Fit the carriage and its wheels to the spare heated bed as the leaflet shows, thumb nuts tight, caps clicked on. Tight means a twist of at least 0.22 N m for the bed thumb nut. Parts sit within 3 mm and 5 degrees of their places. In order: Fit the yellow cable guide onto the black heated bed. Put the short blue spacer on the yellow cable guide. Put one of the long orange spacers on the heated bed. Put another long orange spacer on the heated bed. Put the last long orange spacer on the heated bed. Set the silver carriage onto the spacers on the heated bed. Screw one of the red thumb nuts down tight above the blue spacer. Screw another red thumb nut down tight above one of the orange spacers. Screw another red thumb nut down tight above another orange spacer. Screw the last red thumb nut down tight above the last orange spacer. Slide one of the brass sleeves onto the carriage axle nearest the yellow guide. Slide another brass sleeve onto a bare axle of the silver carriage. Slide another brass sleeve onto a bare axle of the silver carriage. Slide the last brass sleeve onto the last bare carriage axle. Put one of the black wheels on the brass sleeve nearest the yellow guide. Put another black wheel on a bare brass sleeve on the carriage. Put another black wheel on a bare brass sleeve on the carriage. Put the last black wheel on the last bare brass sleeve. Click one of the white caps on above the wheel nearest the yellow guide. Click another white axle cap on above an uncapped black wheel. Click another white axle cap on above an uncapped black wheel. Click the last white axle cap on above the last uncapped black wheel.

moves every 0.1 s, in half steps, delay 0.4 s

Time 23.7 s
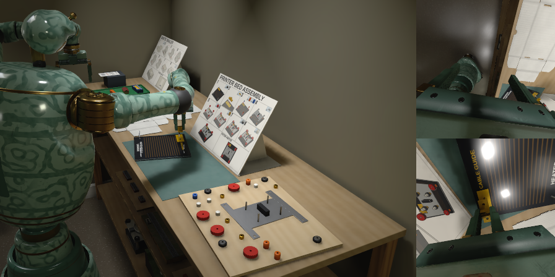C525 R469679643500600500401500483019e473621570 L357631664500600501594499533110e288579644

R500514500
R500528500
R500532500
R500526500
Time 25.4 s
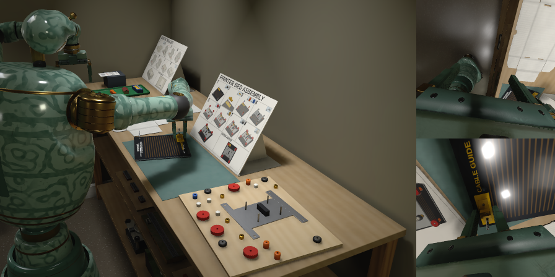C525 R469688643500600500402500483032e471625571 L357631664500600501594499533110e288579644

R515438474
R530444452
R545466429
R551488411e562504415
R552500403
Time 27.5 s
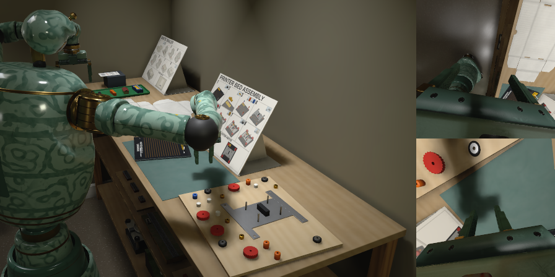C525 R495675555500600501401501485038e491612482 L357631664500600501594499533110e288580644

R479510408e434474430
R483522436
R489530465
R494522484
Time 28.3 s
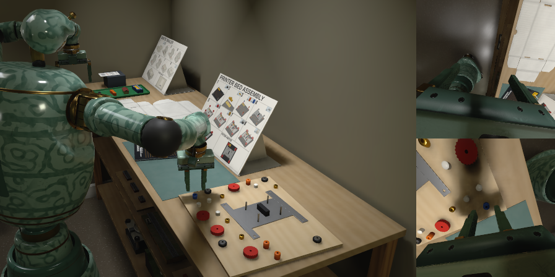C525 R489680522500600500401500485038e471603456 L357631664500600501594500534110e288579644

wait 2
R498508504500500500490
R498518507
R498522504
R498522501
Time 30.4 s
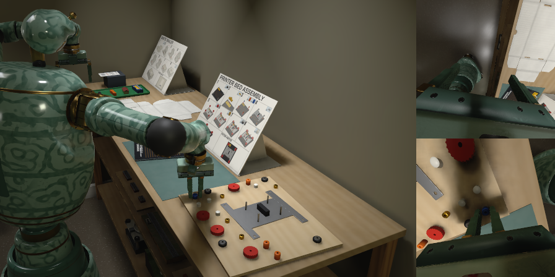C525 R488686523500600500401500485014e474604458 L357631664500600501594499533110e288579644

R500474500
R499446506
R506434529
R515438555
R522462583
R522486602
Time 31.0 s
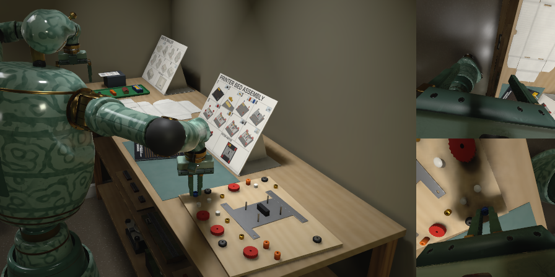C525 R488681524500600500401500485014e472603457 L357631664500600501594499533110e288579644

R518498610500498500500
R515500609
R511498610
R506498611e539528610
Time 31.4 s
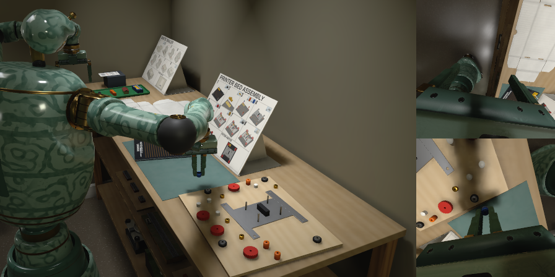C525 R492672540499600500401499485014e483607469 L357631664500600501594499534110e288579644

R501498611
R497498609
R491498609
R487498610
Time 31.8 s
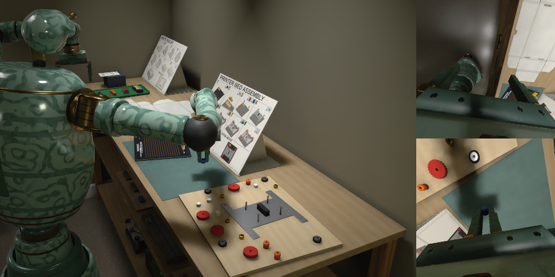C525 R495672564499600500401499485014e494615492 L357631664500600501594499533110e288579644

R481498609
R477500607502498499500
R473498605
R467498605
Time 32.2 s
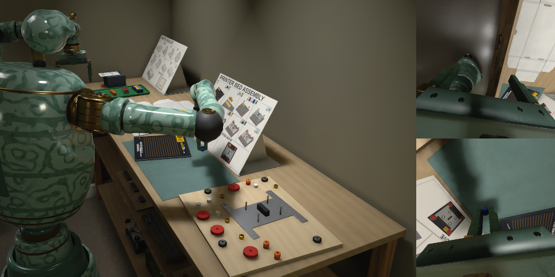C525 R493672588499600499401499485014e497618516 L357631664500600501594499533110e288579644

R463498606
R459500604
R455500599
R452498596
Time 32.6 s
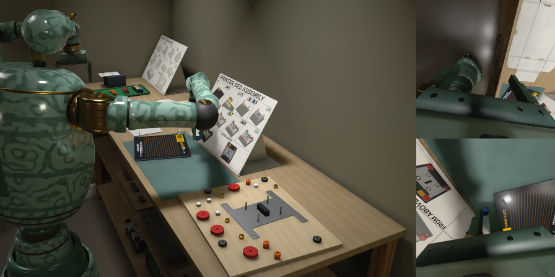C525 R487672611499600499401499484014e493619540 L357631664500600501594500533110e288579644

R450498593
R451502585
R463510562503498497500
R476518540
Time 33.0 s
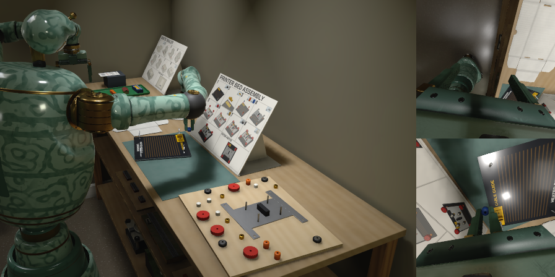C525 R479672630499600499401499484014e485619556 L357631664500600501594500533110e288579644

R490514519
hold
hold
hold
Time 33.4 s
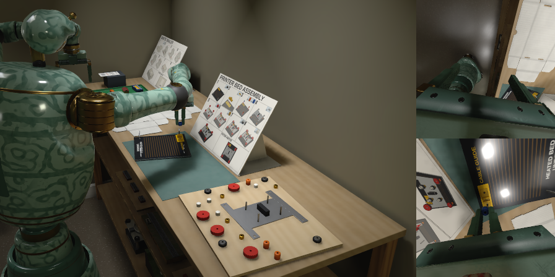C525 R469674647500600500401500483014e468618575 L357631664500600501594499533110e288579644

hold
hold
hold
R499506498
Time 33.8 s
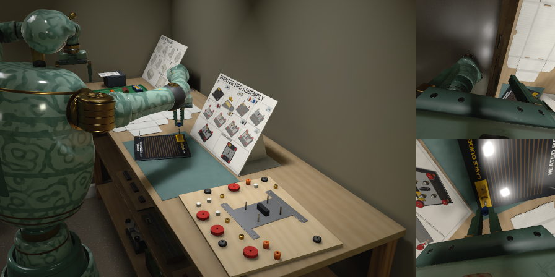C525 R468675648500600500401500483014e467618575 L357631664500600501594499533110e288579644

R499512498
R500512500
R500508500
R499510498
R499510498
R500508500
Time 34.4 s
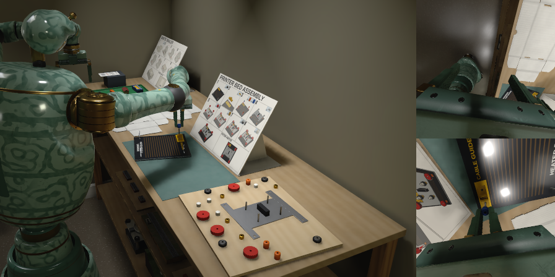C525 R468677648500600500401500483014e467619575 L357631664500600501594499533110e288579644

R500502500
hold
hold
R500512500
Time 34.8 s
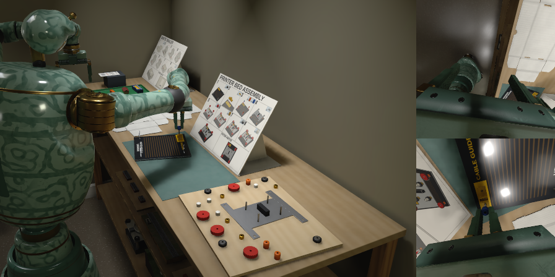C525 R468679648500600500401500483014e467621575 L357631664500600501594499533110e288579644

R500526500
R500528500
R502524499
R502516499
R502512499
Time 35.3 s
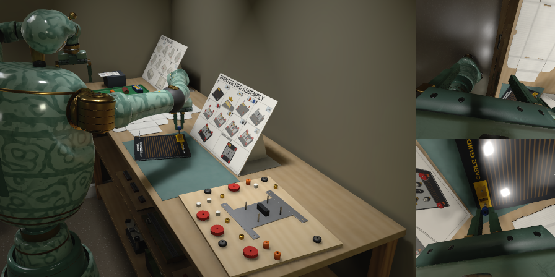C525 R468681648500600500401500483014e466622576 L357631664500600501594499533110e288579644

hold
hold
R500502500500500500514
hold
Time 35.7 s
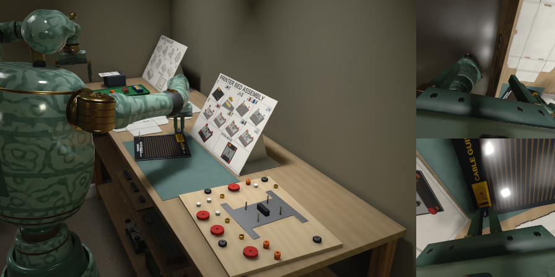C525 R468686648500600500401500483014e465624576 L357631664500600501594499533110e288579644

hold
hold
hold
hold
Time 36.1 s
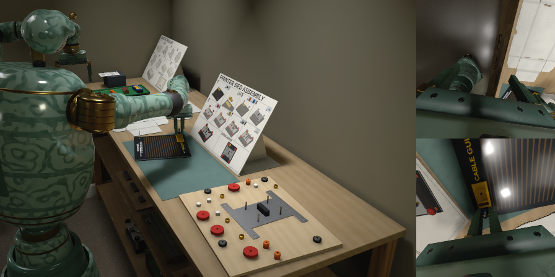C525 R468686648500600500401500483028e465624576 L357631664500600501594499533110e288579644

hold
R500474497
R500444497500500500522
R499416498
R500402497500496500500
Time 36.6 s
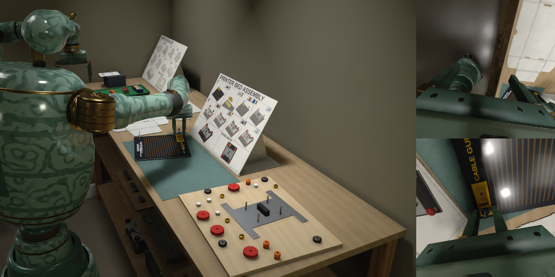C525 R468687648500600500401500483028e465624576 L357631664500600501594499533110e288579644

R507398484500494500500
R519408466498494501500e532454473
R536440439498494501500e555476447
R549476418498494501500
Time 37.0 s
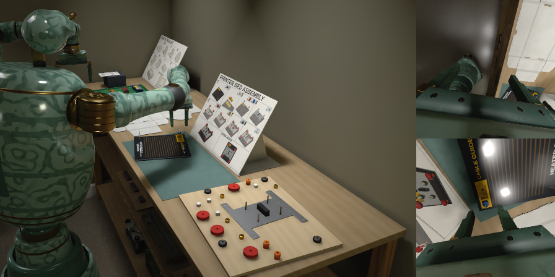C525 R468670648500600501402500482050e468615575 L357631664500600501594499533110e288579644

R557496406498494501500
R559500405500494500500
R558502403499494498500
R558502403497494500500
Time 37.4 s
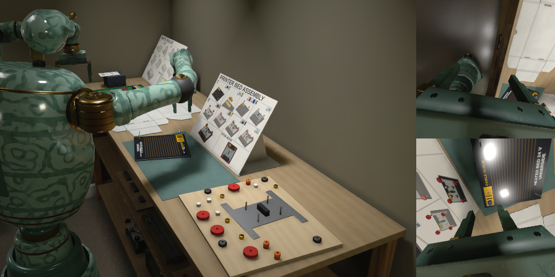C525 R475657636500600501403500477050e479609564 L357632664500600501594499533110e288580644

R559500405498494501500
R559500405498494501500
R558502403498494501500
R556502405498494501500
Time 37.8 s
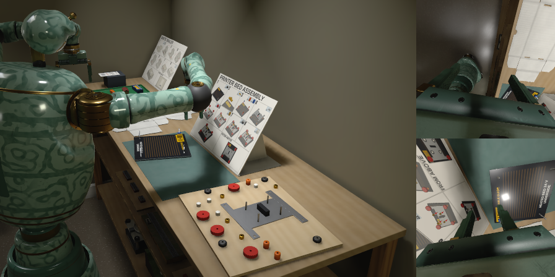C525 R488657616501600501404501473050e492609544 L357631664500600501594499534110e288579644

R557500406498494501500
R557500406497494500500
R557500406499494498500
R557500406500494500500
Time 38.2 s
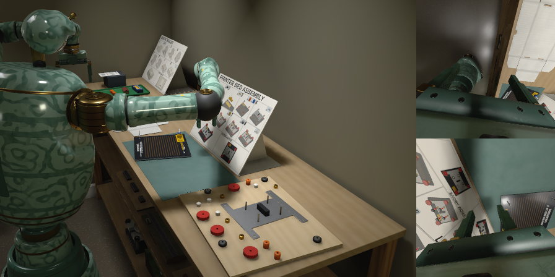C525 R500657596500600501405500468050e497609523 L357631664500600501594499533110e288579644

R557500406498494501500
R557500406498494501500
R559500408499494498500
R557502409499494498500
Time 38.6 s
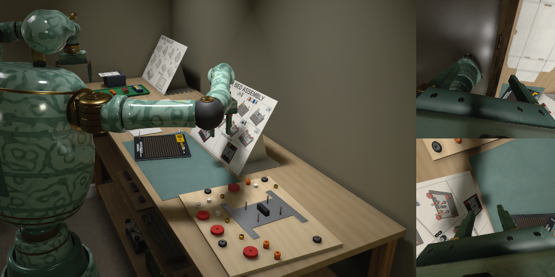C525 R513657576500600501407500464050e497609505 L357631664500600501594499533110e288579644

R552516413500494500500
R547534422500494500500
R530560449499494498500
R514580476499494498500
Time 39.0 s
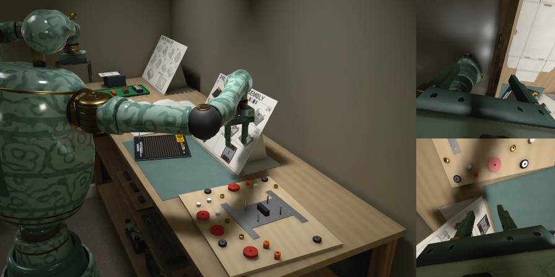C525 R524657558500600500408500460050e495609494 L357631664500600501594499533110e288579644

R505574493
R502554499
R497528500
R497508500
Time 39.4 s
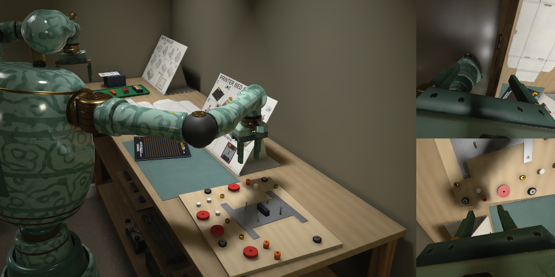C525 R533670544500600500411500455050e492611485 L357631664500600501594499534110e288579644

hold
hold
hold
hold
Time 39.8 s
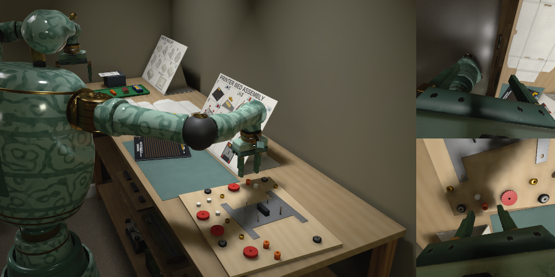C525 R533677544500600500411500455050e492612485 L357631664500600501594499533110e288579644

hold
R501512502500500500478
R503526503
R501532502
R500532500
R499526498
R500518500
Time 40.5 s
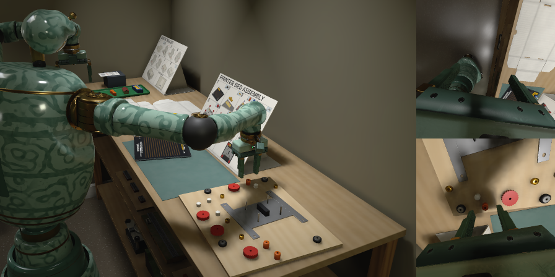C525 R533680544500600500411500455028e492613486 L357631664500600501594499533110e288579644

hold
R499502498
hold
R499498498500500500471
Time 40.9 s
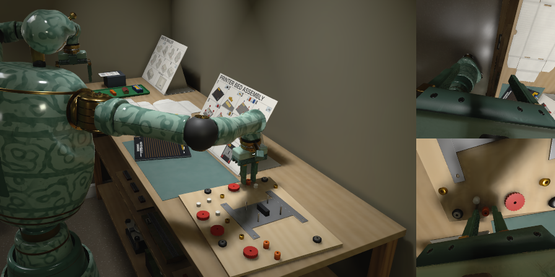C525 R533686544500600500411500455028e493614487 L357631664500600501594499533110e288579644

R500498500
hold
hold
hold
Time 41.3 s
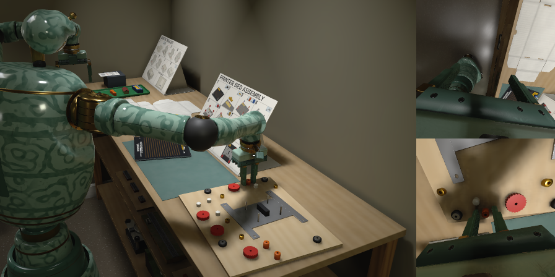C525 R533686544500600500411500455017e493614487 L357631664500600501594499533110e288579644

hold
R500474500
R500444500
R493418504
R483408514
R461430540
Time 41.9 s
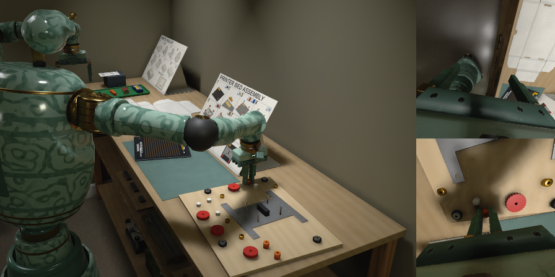C525 R533686544500600500411500455015e492613486 L357631664500600501594499533110e288579644

R438462564498498501500
R426486577
R424496581
R423500579
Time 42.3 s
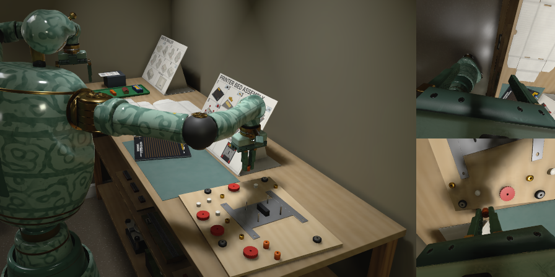C525 R531668547501600501411501455015e492611486 L357631664500600501594499533110e288579644

R423498579e513498554
R423498579e512496565
R423498579
R423500579
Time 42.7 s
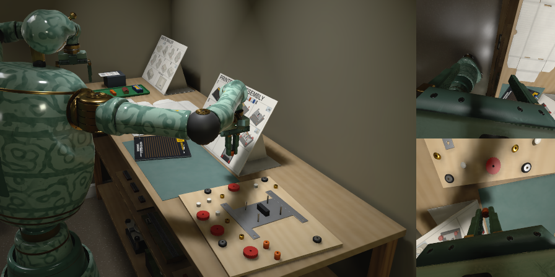C525 R515666563500600499411500454015e495612496 L357631664500600501594500534110e288579644

R424500578
R426498580
R426500580
R430514573
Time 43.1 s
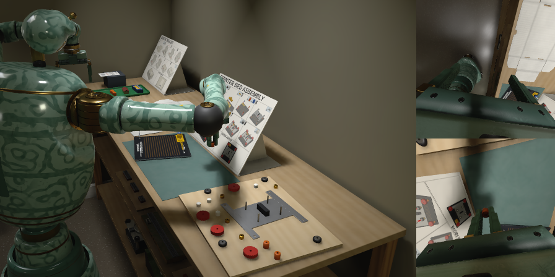C525 R499666581500600499411500454015e497612511 L357631664500600501594500533110e288579644

R440530560
R464540538
R484542516
R497528503
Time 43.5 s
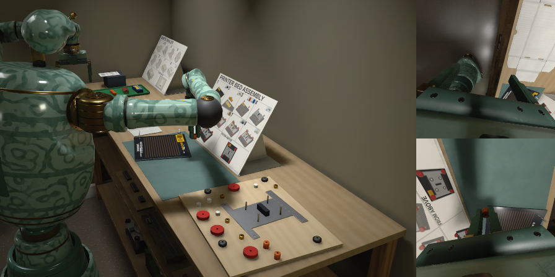C525 R482666598500600499411500454015e496613530 L357631664500600501594500533110e288579644

hold
hold
hold
hold
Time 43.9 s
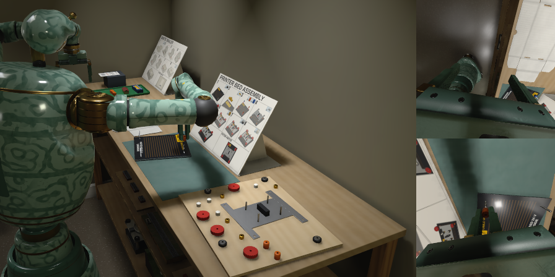C525 R476675605500600500411500454015e494618535 L357631664500600501594499533110e288579644

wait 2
R500504500
R498510501
R497512500
R499508498
R500508497
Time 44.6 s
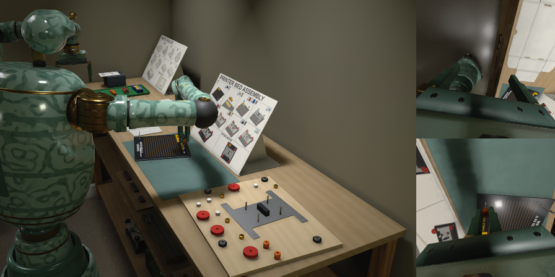C525 R476675605500600500411500454015e494618535 L357631664500600501594499534110e288579644

R500510500
R500508500
hold
hold
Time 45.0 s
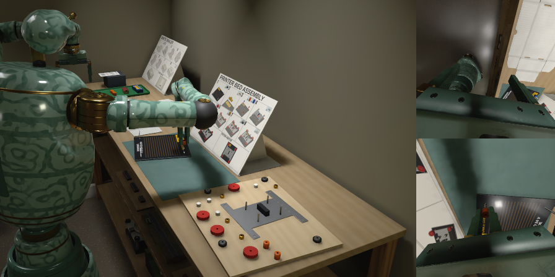C525 R476677605500600500411500454015e494619535 L357631664500600501594499533110e288579644

hold
R499514498
R500530500
R500532500
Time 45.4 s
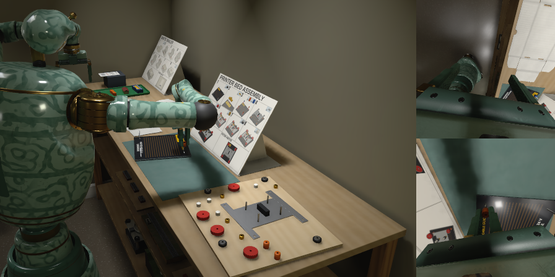C525 R476679605500600500411500454015e494620535 L357631664500600501594499533110e288579644

R499526498
R499520498
R500514500
R500506500
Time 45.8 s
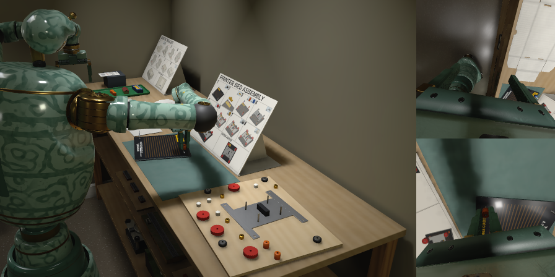C525 R476684605500600500411500454015e493622536 L357631664500600501594499533110e288579644

hold
hold
R499502498500500500513
hold
